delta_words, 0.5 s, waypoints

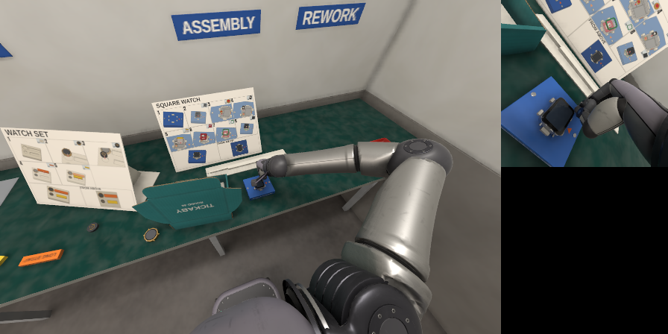R 44 566 410, 0 100 1, -34 -1 94, 0, tips 19 38 68, 14 41 105, 5 36 63, -9 34 56. Base. Head -19 51. Camera 615, 0 78 63, 100 0 0

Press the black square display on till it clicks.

R left 2 up 4 near 11 tipaway 9 ccw 22 tipleft 6t499499499i500500500m500500500r500500500 B500500500
